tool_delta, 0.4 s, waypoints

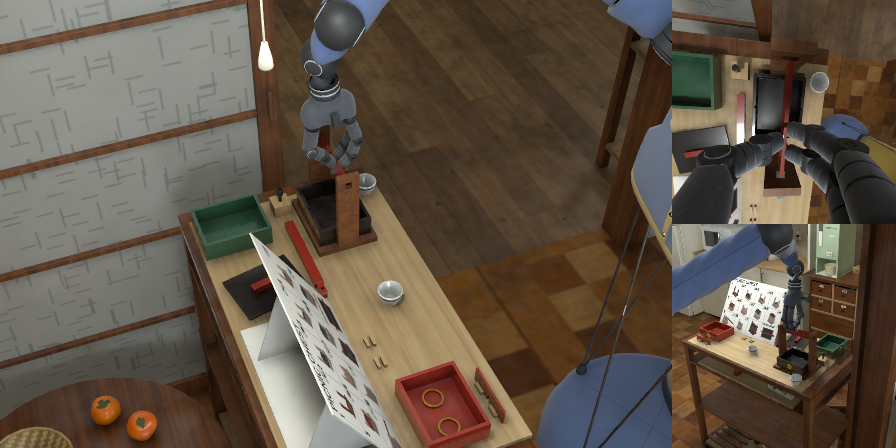R -16 1259 1480, 9 99 7, 92 -11 37, 0, tips 0 -11 175, 15 11 177, -15 11 177. Base. Camera 1478, -1 70 71, 100 1 0

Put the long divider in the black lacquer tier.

R496489597500500500500t500515492i500490495m500488495 B500500500
